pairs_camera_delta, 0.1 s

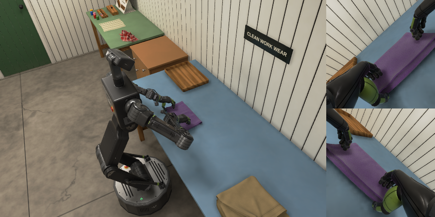R 147 120 1911, 19 63 75, 74 -60 31, 52, tips 15 14 125, 21 80 125, 4 80 126, -13 81 122, -27 82 110. L 52 1 2061, 25 70 67, -93 36 -3, 52, tips 15 -14 124, 21 -80 126, 4 -80 125, -13 -80 122, -27 -83 109. Base. Camera 1419, -9 -74 -67

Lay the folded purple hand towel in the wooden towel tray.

R: position x=+1 y=+3 z=+2 rotation rx=+0.3 ry=+0.4 rz=+0.0 grip=+1 thumb thumb_x=+0 thumb_y=+0 thumb_z=+0 index index_x=+0 index_y=+0 index_z=+0 middle middle_x=+0 middle_y=+0 middle_z=+0 ring ring_x=+0 ring_y=+0 ring_z=+0 little little_x=+0 little_y=+0 little_z=+0 | L: position x=+0 y=+2 z=+3 rotation rx=+0.1 ry=+0.3 rz=-0.3 grip=+1 thumb thumb_x=+0 thumb_y=+0 thumb_z=+0 index index_x=+0 index_y=+0 index_z=+0 middle middle_x=+0 middle_y=+0 middle_z=+0 ring ring_x=+0 ring_y=+0 ring_z=+0 little little_x=+0 little_y=+0 little_z=+0
